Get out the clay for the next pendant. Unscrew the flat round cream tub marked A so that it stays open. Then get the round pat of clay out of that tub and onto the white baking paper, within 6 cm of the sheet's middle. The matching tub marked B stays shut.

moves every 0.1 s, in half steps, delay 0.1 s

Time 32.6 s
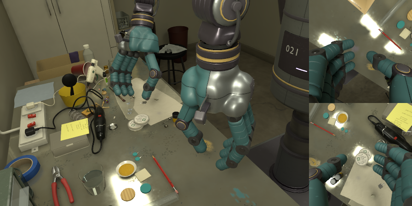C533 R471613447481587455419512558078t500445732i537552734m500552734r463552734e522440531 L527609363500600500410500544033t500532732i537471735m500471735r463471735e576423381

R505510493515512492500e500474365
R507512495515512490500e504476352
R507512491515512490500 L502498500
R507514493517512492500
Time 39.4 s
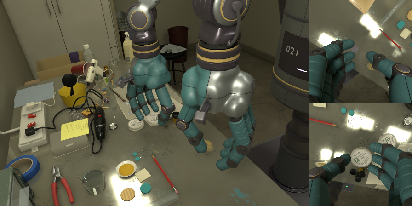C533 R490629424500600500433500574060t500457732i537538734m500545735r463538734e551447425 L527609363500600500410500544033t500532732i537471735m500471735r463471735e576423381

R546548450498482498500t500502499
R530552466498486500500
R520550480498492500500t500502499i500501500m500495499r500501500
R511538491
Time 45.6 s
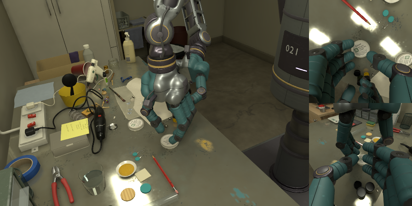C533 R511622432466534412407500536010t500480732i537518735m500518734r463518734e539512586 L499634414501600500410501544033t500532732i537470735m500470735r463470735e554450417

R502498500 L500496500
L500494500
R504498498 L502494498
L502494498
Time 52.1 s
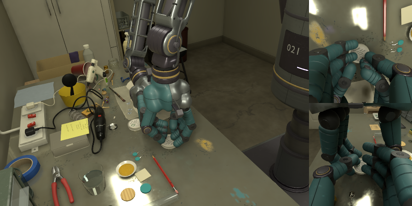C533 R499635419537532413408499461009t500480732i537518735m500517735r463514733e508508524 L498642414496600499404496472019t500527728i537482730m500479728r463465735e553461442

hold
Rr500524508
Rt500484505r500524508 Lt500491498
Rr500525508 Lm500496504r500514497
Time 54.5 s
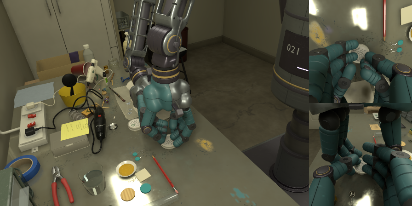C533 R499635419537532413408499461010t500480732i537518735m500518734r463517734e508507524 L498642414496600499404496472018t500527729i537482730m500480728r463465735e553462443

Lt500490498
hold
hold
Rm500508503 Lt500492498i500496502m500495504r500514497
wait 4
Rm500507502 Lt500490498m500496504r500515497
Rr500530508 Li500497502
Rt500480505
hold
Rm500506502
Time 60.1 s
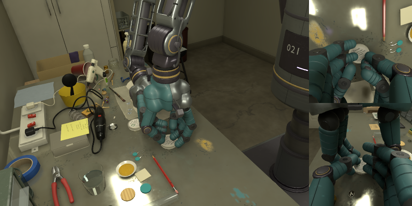C533 R498635419537533413408499461011t500479732i537518735m500518735r463519735e508507524 L498642413495600498404495471018t500527729i537476733m500481728r463465735e553461443

hold
Rr500518506 Lt500493499i500501500m500494505r500513497
Rt500488503m500503501 Lt500492499
Li500501500m500495505r500514497
Rr500517505
Rt500488503
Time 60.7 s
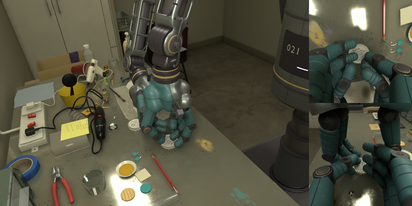C533 R498635419537533413408499461010t500479732i537518735m500518735r463519735e508507524 L498642413495600498404495471017t500527728i537478733m500481728r463467735e553461443

Lm500494505r500512498
R514528496r500516505 L507532507t500494499
R514512496 L507514507i500499500m500493505r500511498
R514494496r500515505 L507494507t500495500
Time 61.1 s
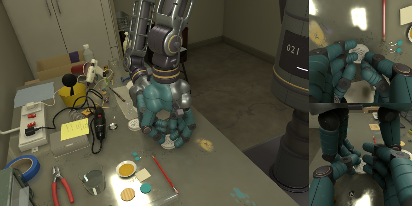C533 R498635419537533413408499461010t500480732i537518735m500518735r463520735e508506524 L498641413495600498404495471017t500527729i537478733m500482729r463467735e554461443

R512480499 L505482505t500495500m500492505r500510498
R505468511r500513504 L505474505t500496500i500498501m500492504r500509498
R492468547t500490503r500512504e503486528 L505476505t500504502i500493502m500493503r500504499
R478472583m500501501r500509503e507492543 L503484506t500505502r500505499e500514518
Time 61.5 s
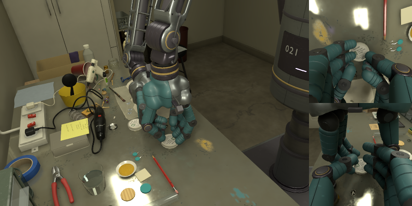C533 R497630423536535414408501461019t500473734i537518735m500520735r463529739e508499527 L499638414498600499405498470026t500527730i537475734m500473734r463470735e555458445

R470478602t500496502m500498500r500498499e510498547 L504490503t500506502e501516522
R468474601t500503499m500497499r500488496e509496543 L502490502t500503501r500501500e498516518
R475474594502502500500t500509498r500487496e509486539 Lt500501500e499514512
R481472581508508499500t500509497r500491497e510466535 L504498498500512498500r500499500
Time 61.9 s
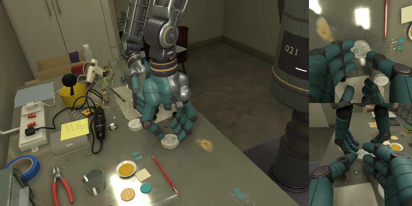C533 R492626441536535413407500462019t500471735i537518735m500519735r463525737e509496535 L499636415500600500405500469033t500532732i537471735m500471735r463472734e556458448

R491474558516516498500t500507498e509442527 L504498498499550494500
R499478538524522495500r500498499e510424517 L502498498499584492500
R501480528528524495500e513412510 L500496500500598496500
R503484528528524497500 L504500500502598498500
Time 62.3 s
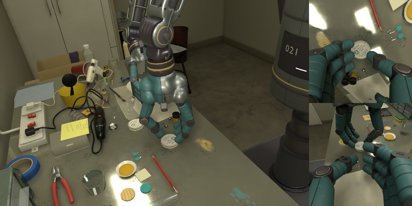C533 R489622453523548415403507478011t500479732i537518735m500518735r463518735e513477542 L499636415504600498402504520033t500532732i537471735m500471735r463471734e555459444

R501480526528522497500 L504496500502598500500
R501480528528522497500 L502496500502600502500
R501478526528524497500 L504498500502600502500
R503480526528524497500 L502498498502598502500
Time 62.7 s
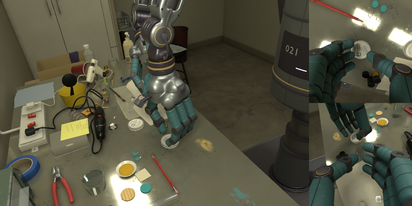C533 R488619460509564423401512498011t500479732i537518735m500518735r463518735e518458543 L499636415502600496441504581033t500532732i537471735m500471735r463471734e554454435

R505478524528524495500 L504498500500596500500
R505480522528522495500 L502496498500596500500
R505478522528522497500 L504496500502598500500
R505480522528524497500e523438475 L504496498502598500500
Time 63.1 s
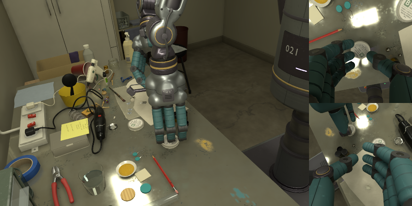C533 R488616465498577437403513518011t500479732i537518735m500518735r463518735e523443539 L499636415499600496510504599033t500532732i537471735m500471735r463471734e554452426

R505478522528524497500 L504498498502598500500
R504478520526524495500 L504498500502598500500
R504478520528524495500 L502496498502598500500
R504480518528524497500 L502498496500598500500
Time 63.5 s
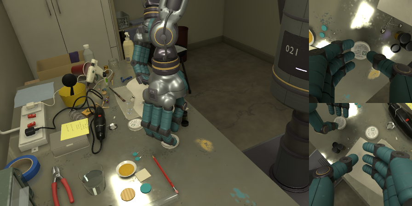C533 R488613471490588454408510539011t500479732i537518735m500518735r463518735e529430533 L499636415497600498574504567033t500532732i537471735m500471735r463471734e554450414

R506480515528524497500 L502498496500596500500
R508482517526522497500 L502496498502584500500
R505482511524518497500e509462394 L502496500502550500500
R507488509520516496500e508470382
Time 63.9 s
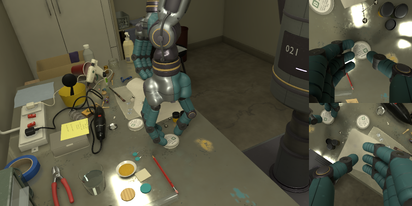C533 R488609475486595471415504553011t500479732i537518735m500518735r463518735e532422525 L499636415496600500598504517033t500532732i537471735m500471735r463471734e554451406

R503488508518514498500e510478378
R503492506512508499500
hold
hold
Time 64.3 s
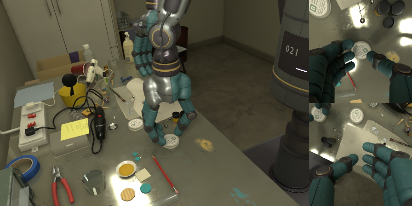C533 R488608478485597481420500561011t500479732i537518735m500518735r463518735e535416508 L499636415497600500599503515033t500532732i537471735m500471735r463471734e554451404

R504500500502500500500
hold
R503498496
hold
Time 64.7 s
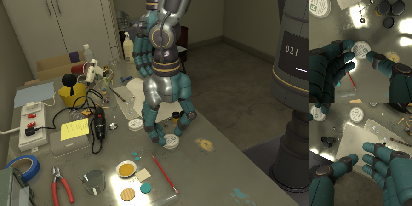C533 R489608477486597482420500560011t500479732i537518735m500518735r463518735e535416505 L499636415496600500599503516033t500532732i537471735m500471735r463471734e554451404

hold
L504498500
hold
hold
hold
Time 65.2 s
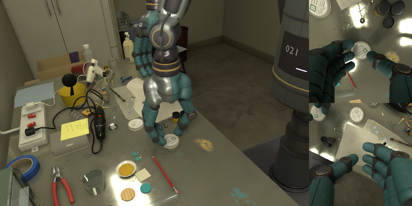C533 R489608477486597482420500560011t500479732i537518735m500518735r463518735e535416504 L499637415496600500599503516033t500532732i537471735m500471735r463471734e554451404

Rt500495500i500505500m500505500r500505500 L502510500500500496500
Rt500490500i500511500m500511500r500511500 L500524502499500492500
Rt500485500i500515500m500516500r500516500 L500530502
Rt500482500i500517500m500518500r500518500 L502522500500496500500
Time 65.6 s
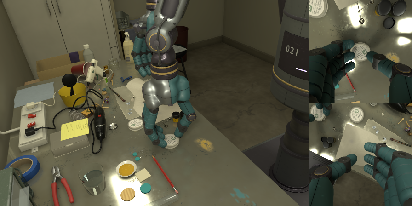C533 R489608477486597482420500560023t500473732i537525735m500525735r463525735e535416504 L499640416500600500599500516033t500532732i537471735m500471734r463471734e553454404

R504496500t500481500i500518500m500518500r500518500 L508514497500476500500
Rt500481500i500519500m500518500r500518500 L508514497502452500500t500499500m500496502e493520507
Rt500485500m500513500r500513500 L508514497502428498500e492518519
L508514497502410498500m500496503e492518531
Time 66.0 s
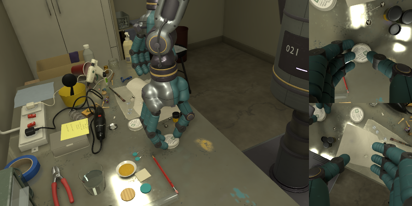C533 R489608477486597482420500560066t500452733i537547735m500547735r463547735e535416504 L498641415499600500593501538031t500532732i537471735m500473733r463471734e552456406

L508514497500402498500m500495503e493516541
L508514499500402498500m500495504
L510514499500402498500
L510514499502402498500m500494504
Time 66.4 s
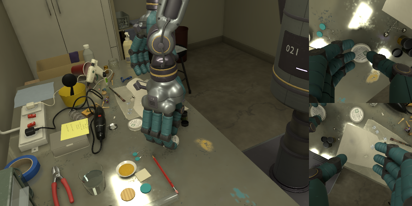C533 R489608477486597482420500560077t500446732i537551735m500551735r463551735e535417504 L498640415499600500539501592031t500532732i537471735m500473733r463471734e552455416

L510516499502402498500m500494504
L510516499502402498500
L510516501502402500500m500493505
L508516501502402500500
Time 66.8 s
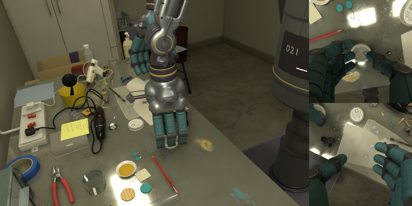C533 R489608477486597482420500560077t500446732i537551735m500551735r463551735e535417504 L498640414500600499469500595031t500532732i537471735m500472733r463471734e552456426

L508516501502402500500m500493505
L508518501502402500500
L508518501502402502500m500492504
L508518501502402502500m500492504
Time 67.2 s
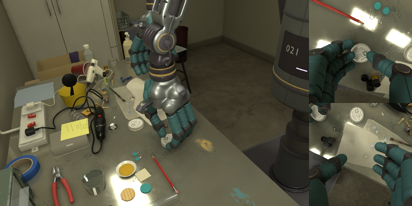C533 R489608477486597482420500560077t500445732i537551735m500551735r463551735e535417504 L499640414501600499414501552032t500532732i537471735m500471734r463471734e553459436

L508520501500402502500
L506520503500404502500
L506518503500414504500
L504520502500428504500m500492504
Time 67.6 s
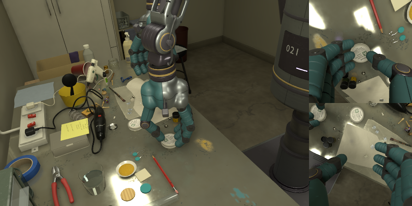C533 R489608477486597482420500560077t500445732i537551735m500551735r463551735e535417504 L499640414502600500401502487032t500531732i537471735m500471734r463471734e554462446

L504520502500456504500t500501500
Lm500492504
hold
Lm500491504
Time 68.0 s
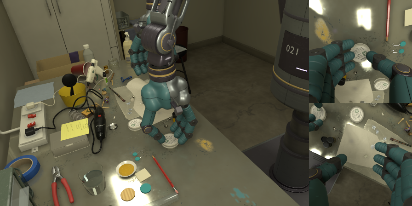C533 R489608477486597482420500560077t500445732i537551735m500551735r463551735e535417504 L499640414502600500405502468032t500531731i537471735m500471734r463471734e554464448

Lt500502501m500492505
hold
hold
Lm500491505
Lt500502501
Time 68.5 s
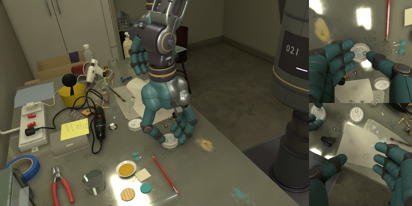C533 R489608477486597482420500560077t500445732i537551735m500551735r463551735e535417504 L499640414501600500405502468032t500532732i537471735m500471735r463471734e554463448

hold
L504514502t500508501i500495500m500485504r500495500
L504498502t500515500i500490500m500477503r500490500
L506490501t500523500i500485500m500473502r500485500
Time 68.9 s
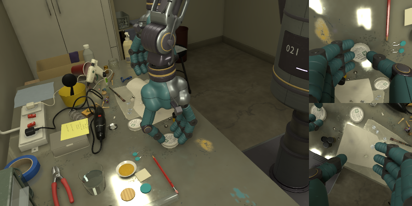C533 R489608477486597482420500560077t500445732i537551735m500551735r463551735e535417504 L499640414501600500405501468036t500534732i537468735m500470735r463468734e555463448

L506492499t500523499i500483500m500467500r500483500
L504492498t500511500m500490498
R504496500 Lt500503500m500503498
Lt500498500m500510498
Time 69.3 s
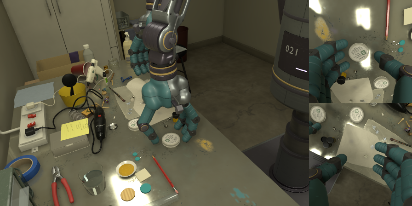C533 R489608477486597482420500560077t500445732i537551735m500551735r463551735e535416504 L499639415500600500405500468088t500556732i537451735m500440736r463451734e555461448

Lm500507499
hold
hold
Lm500501500
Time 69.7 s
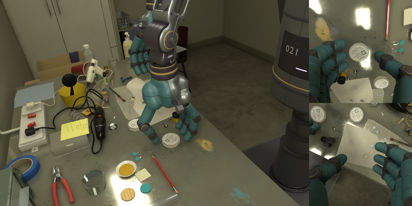C533 R489608477486597482420500560077t500445732i537551735m500551735r463551735e535416504 L499639414500600500405500468077t500554732i537450735m500449735r463450734e555461448

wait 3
L502500500
L502510500
L504518500
L504520500
L502514500
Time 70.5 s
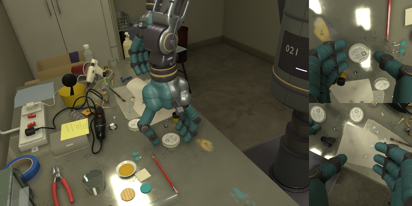C533 R488608477486597482420500560077t500445732i537551735m500551735r463551735e535416504 L499641415500600500405500468077t500554732i537450735m500449735r463450734e554463448

L502506500
hold
hold
hold
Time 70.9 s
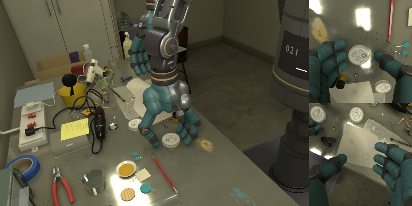C533 R488608477486597482420500560077t500445732i537551735m500551735r463551735e535416504 L499643415500600500405500468077t500554732i537450735m500449735r463450734e554465448

L504496502t500495500i500505500m500505500r500505500
L507496505t500489500m500511500r500510500
Li500505500m500505500r500505500
Lt500495500i500505500m500505500r500505500
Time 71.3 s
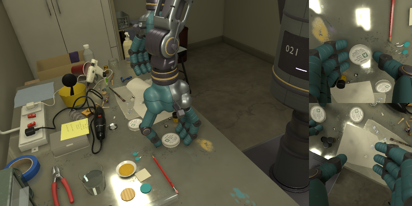C533 R488608477486597482420500560077t500445732i537551735m500551735r463551735e535416504 L500643415500600500405500468063t500547732i537454735m500455735r463457734e554464448

Lt500501500i500505500m500501500r500503500
Lt500498499i500501500r500501500
Lt500494499i500500499m500503499r500501500
Lt500490498i500501499m500505499r500502499
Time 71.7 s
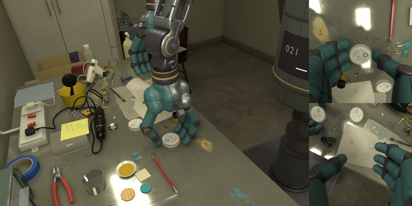C533 R488608477486597482420500560077t500445732i537551735m500551735r463551735e535416504 L500643415500600500405500468063t500546732i537457734m500455735r463459734e554464448

Lt500490498i500502499m500506498
Li500503499m500508498r500503499
Li500503500m500509498
Li500502500r500502500
L504496500m500510498
